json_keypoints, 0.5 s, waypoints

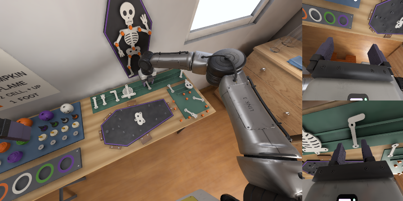R 641 -139 63, 6 1 -100, 10 -100 0, 44. L 372 319 319, 0 0 -100, 9 -100 0, 94. Camera 223 -21 583, 46 -16 -87, -32 -95 0
{"right": {"points": [634.2, -139.8, 182.7, 638.0, -106.9, 63.0, 644.3, -170.7, 62.8]}, "left": {"points": [371.9, 319.2, 439.3, 377.4, 262.3, 319.4, 367.0, 375.8, 319.2]}}

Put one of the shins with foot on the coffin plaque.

{"right": {"points": [642.2, -143.9, 176.7, 646.5, -111.3, 56.9, 652.8, -175.1, 56.9]}, "left": {"points": [372.8, 318.5, 439.0, 377.0, 261.5, 319.1, 367.5, 375.1, 319.0]}}
